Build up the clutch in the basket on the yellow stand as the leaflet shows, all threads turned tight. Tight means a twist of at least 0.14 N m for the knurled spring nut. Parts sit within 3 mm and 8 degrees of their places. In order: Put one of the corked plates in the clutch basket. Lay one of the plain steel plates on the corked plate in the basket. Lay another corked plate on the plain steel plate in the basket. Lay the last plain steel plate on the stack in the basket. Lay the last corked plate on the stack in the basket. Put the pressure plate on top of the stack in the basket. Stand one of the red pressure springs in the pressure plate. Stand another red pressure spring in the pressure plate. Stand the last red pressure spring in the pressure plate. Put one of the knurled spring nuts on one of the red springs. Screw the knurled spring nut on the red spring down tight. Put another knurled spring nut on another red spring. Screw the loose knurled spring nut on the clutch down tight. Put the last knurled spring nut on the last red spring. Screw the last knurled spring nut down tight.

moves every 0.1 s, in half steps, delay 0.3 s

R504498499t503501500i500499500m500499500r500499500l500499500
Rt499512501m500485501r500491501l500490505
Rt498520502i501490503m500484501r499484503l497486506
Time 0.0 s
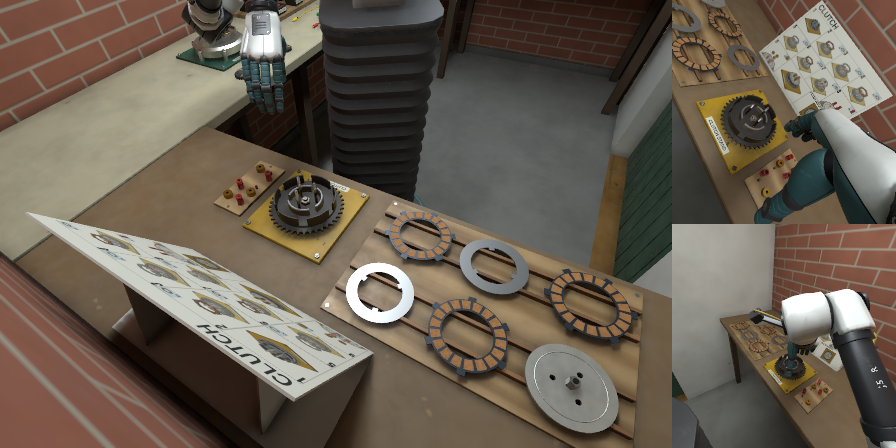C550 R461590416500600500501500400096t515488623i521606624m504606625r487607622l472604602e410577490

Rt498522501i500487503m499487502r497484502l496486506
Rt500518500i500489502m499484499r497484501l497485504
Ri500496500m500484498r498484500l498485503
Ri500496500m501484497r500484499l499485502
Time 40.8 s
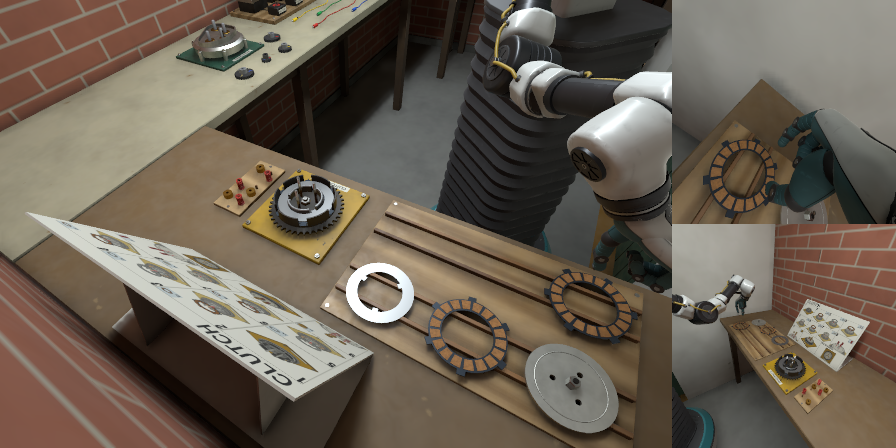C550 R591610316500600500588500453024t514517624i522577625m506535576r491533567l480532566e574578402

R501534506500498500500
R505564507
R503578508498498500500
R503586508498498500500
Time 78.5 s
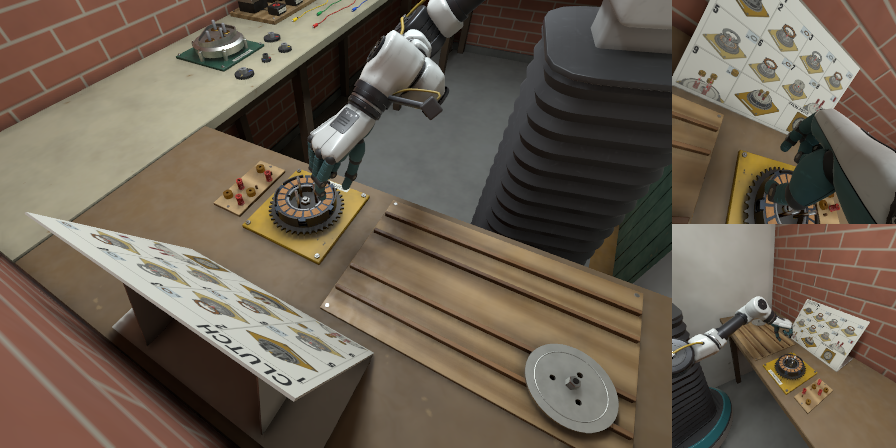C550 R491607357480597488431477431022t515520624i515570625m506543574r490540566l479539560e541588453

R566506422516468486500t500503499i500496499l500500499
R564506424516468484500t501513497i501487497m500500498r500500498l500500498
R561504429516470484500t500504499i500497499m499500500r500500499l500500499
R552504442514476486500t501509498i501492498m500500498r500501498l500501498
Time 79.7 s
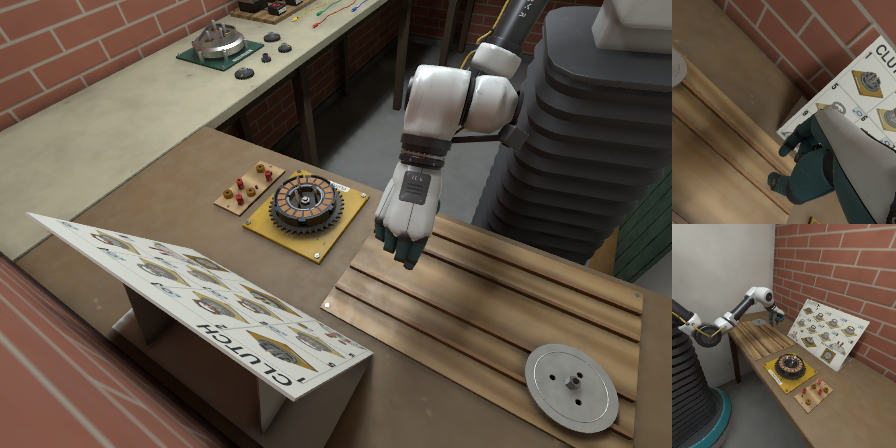C550 R518609327500600500465500406013t515527625i515566625m506543574r490540566l478539560e560596412

B500500531
B500500547
B500500559
B500499566
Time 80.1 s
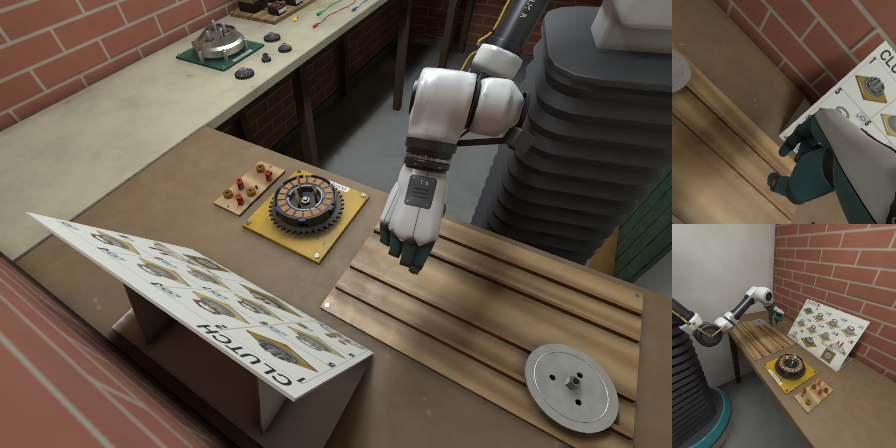C550 R522609322500600500469500405013t515527625i515566625m506543574r490540566l479539560e561596409

B499499570
B499500572
B500500566
B500500556
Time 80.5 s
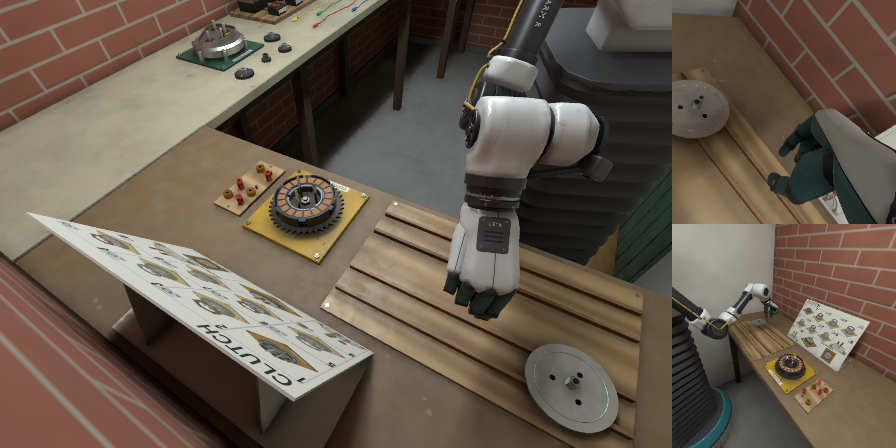C550 R544610302500600500487500401013t515527625i515566625m506543574r490540566l479539560e566596395

B500500545
B500500529
B500499512
hold
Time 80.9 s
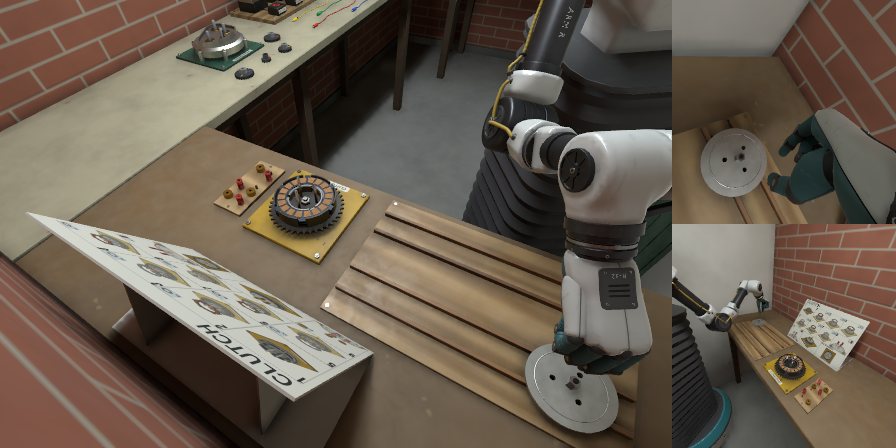C550 R567610288500600500504500400013t515527625i515566625m506543574r490540566l479539560e573596383

hold
hold
hold
hold
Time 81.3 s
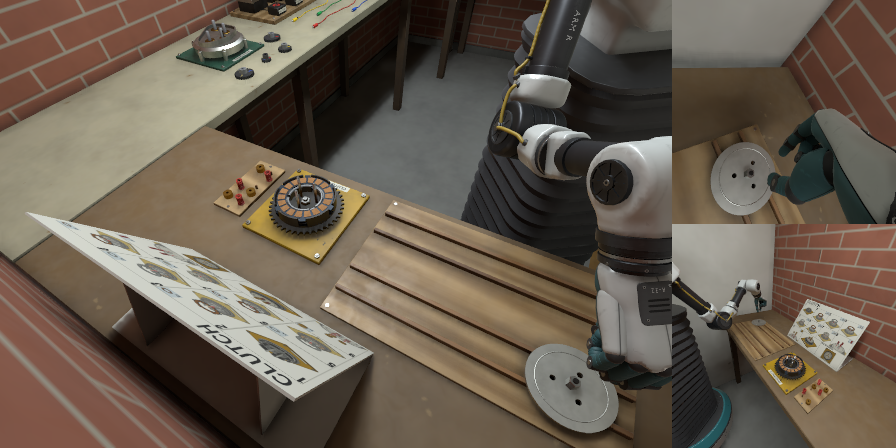C550 R570610286500600500506500400013t515527625i515566625m506543574r490540566l479539560e574596381

R502512502
R503530504
R505556503
R507570503
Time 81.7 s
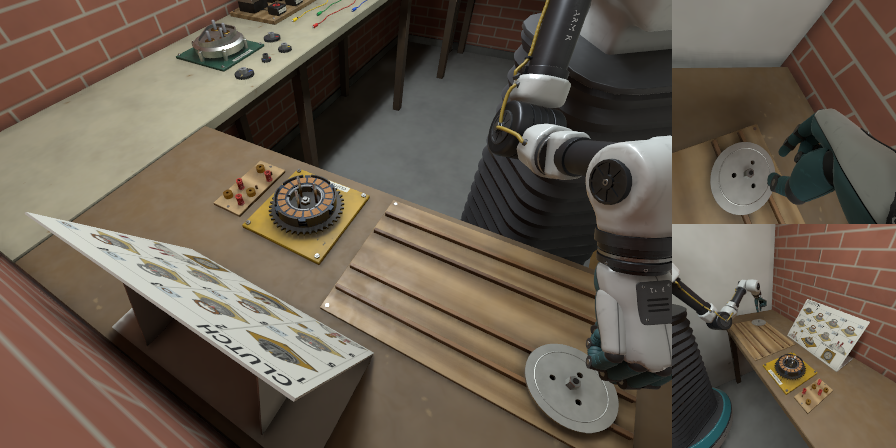C550 R570610286500600500506500400013t515527625i515566625m506543574r490540566l479539560e574596382

R508578503
R506568501
R504550501
R502532502
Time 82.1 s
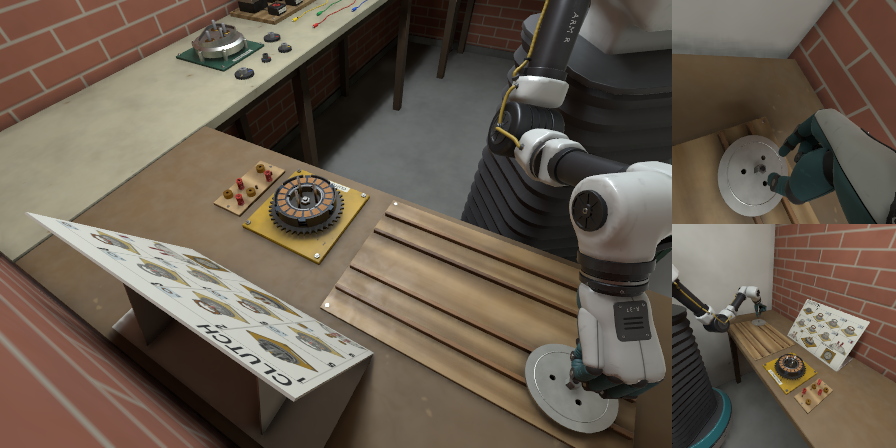C550 R571624287500600501506501400013t515527625i515566625m506543574r490540566l479539560e576599386

R502514502
hold
hold
hold
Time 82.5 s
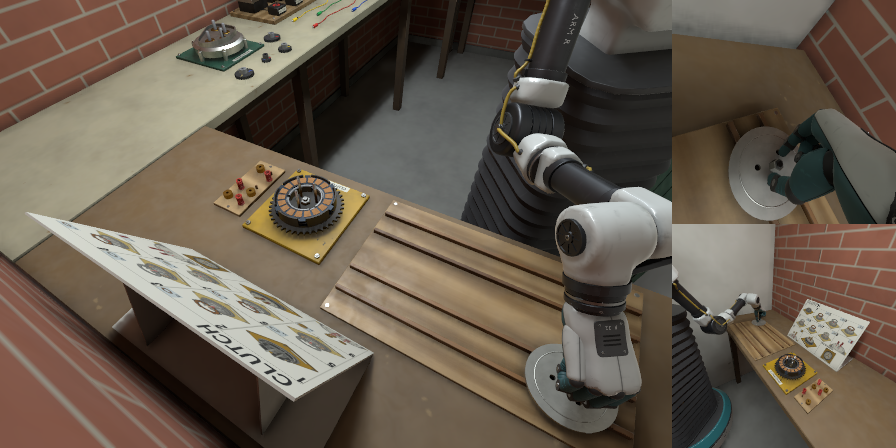C550 R571632286500600500506500400013t515527625i515566625m506543574r490540566l479539560e578600388

Rt500506500i501495500
hold
Rt499506500i500495500
Rt500506500i500495500
Rt500506500i500495500
Rt500500499
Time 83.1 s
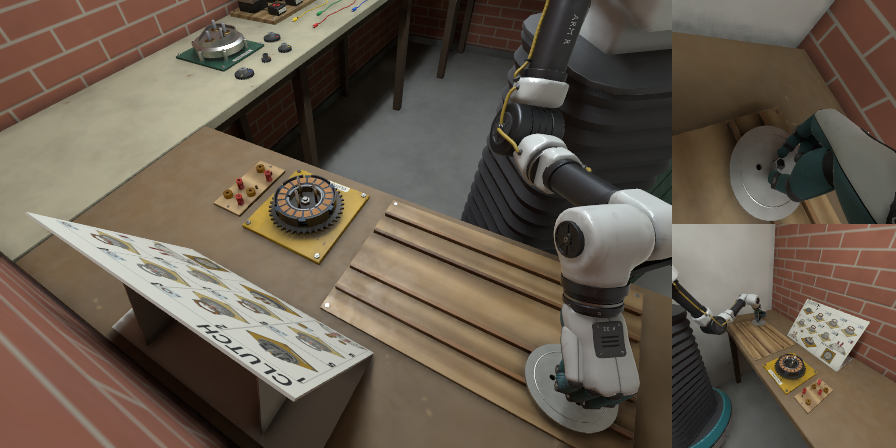C550 R571632286500600500506500400006t515532625i516562626m506543574r490540566l479539560e578600388

Rt500509497i501492497m500500499r500500499l500500499
Rt502517494i503484494m500500497r500500497l500500498
Rt503524491i504480491l501500497
Rt502523491m500500497r500500497
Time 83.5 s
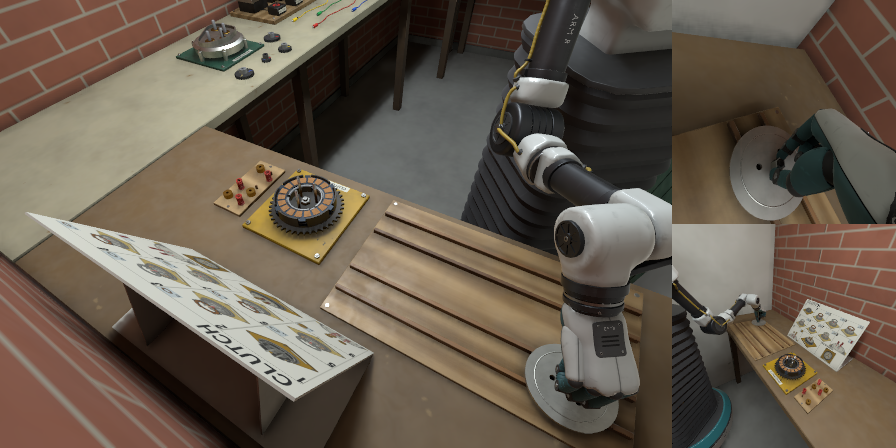C550 R571632287500600500506500400003t515533625i516558626m506543574r490540566l479539559e578600388

Ri503479491m500500497r500500497l501501497
Rm500500497r500500497
Rt504522492m500500497r500500497l500500498
Rm500500497r500500497l500500498
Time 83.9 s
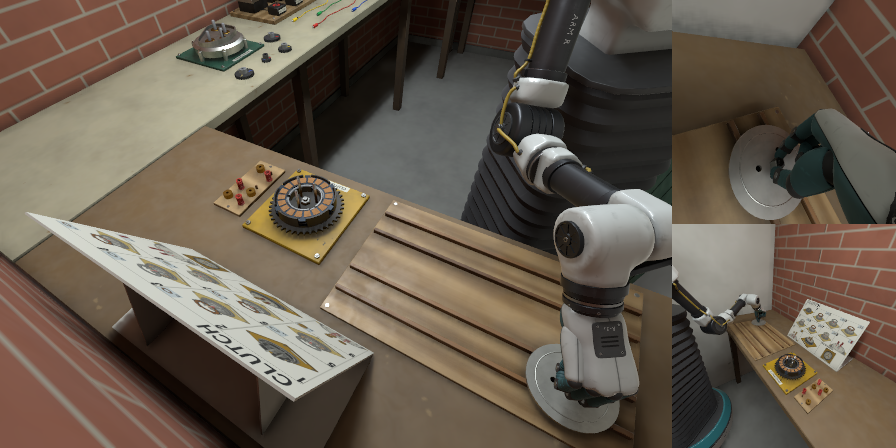C550 R571632286500600500506500400000t514535624i519558626m506544570r490540562l479539556e578600388

hold
Rm500500498r500501498l501499500
hold
Rm500500499
hold
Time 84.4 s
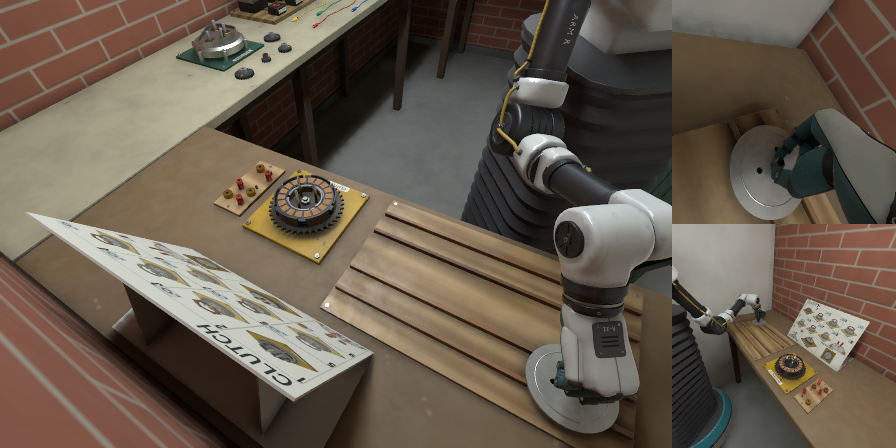C550 R571632286500600500506500400000t514535624i519558626m506544565r491540558l479539554e578600388

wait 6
R502484502
R503470504
R500452502
R495438507500498500500
R480422515
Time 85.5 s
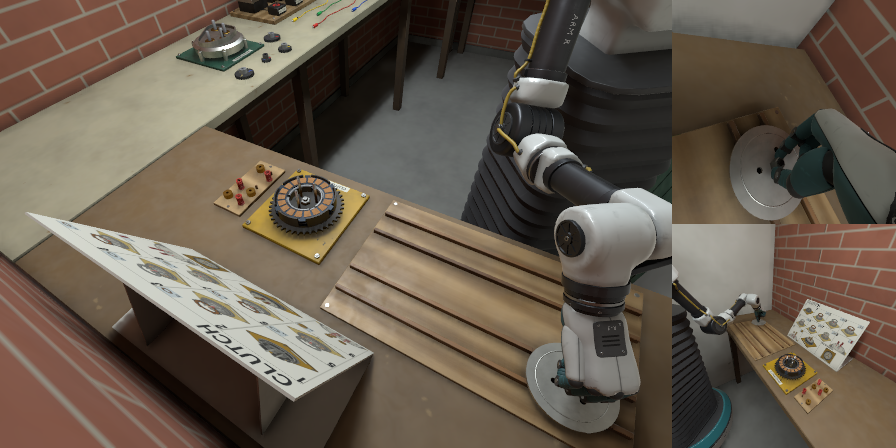C550 R571630287500600500506500400000t514536624i519558626m506544565r491541558l479539554e577600387

R465414523500496500500
R461424526
R469442523500498500500
R484468514
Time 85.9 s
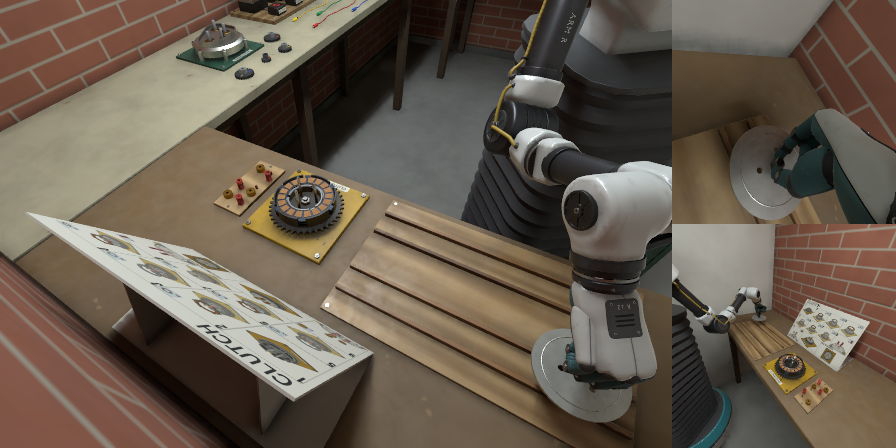C550 R567617289500600500507500400000t514536624i519558626m506544565r491541558l479539554e571598387

hold
R502494502
hold
hold
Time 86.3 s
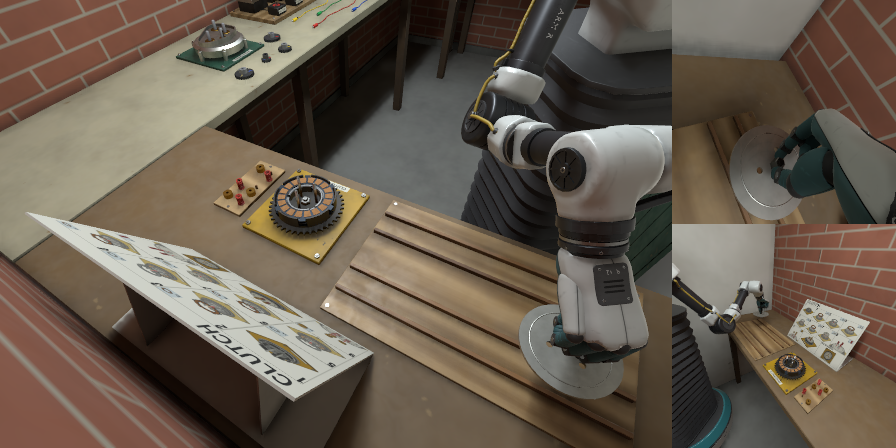C550 R563610292500600500508500400000t514536624i519558626m506544565r491541558l479539554e563595387

hold
hold
B499498493
B498494481
B496490467
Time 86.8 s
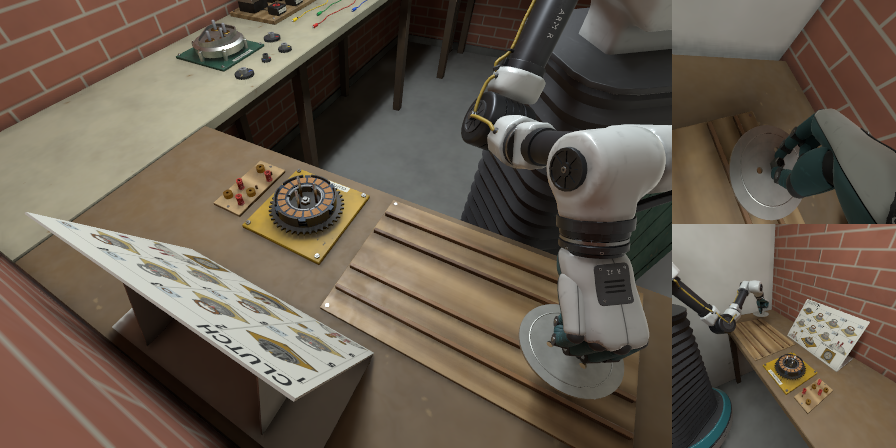C550 R563609292500600500508500400000t514536624i519558626m506544565r491541558l479539554e563595387

B494486455
B492482444
B491479435
B491478428
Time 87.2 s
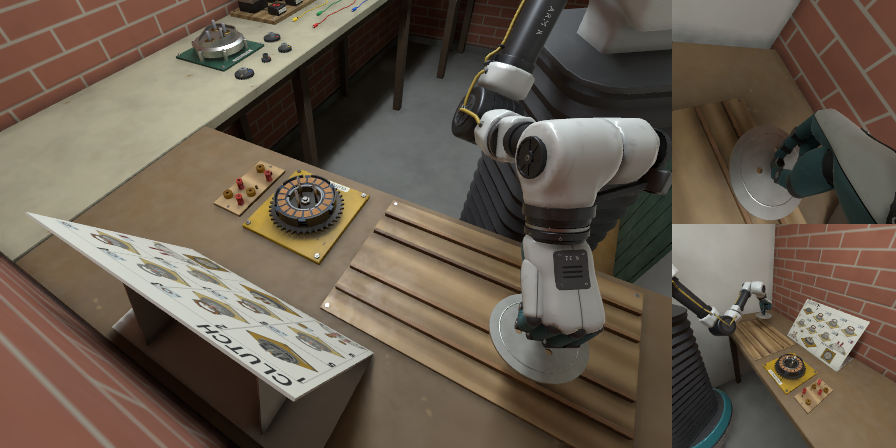C550 R547609300500600500499500400000t514536624i519558626m506544565r491541558l479539554e556595395

B490477424
B489476421
B489477424
B490478427
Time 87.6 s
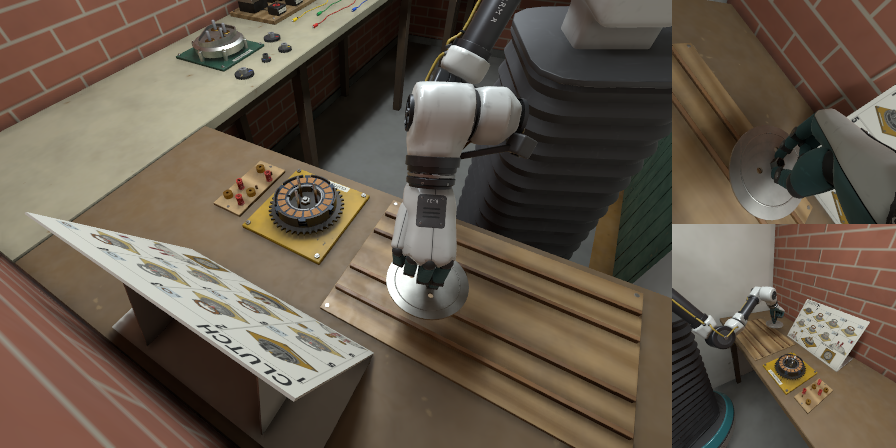C550 R513610325500600500479500402000t514536624i519558626m506544565r491541558l479539554e541595417

B491480432
B492482441
B494485451
B496489464
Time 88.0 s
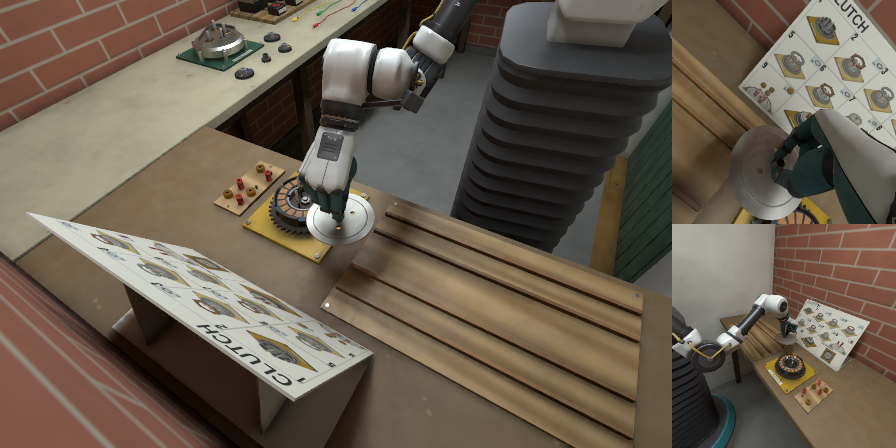C550 R484609358500600500459500409000t514536624i519558626m506544565r491541558l479539554e531595441

B497493477
hold
hold
hold
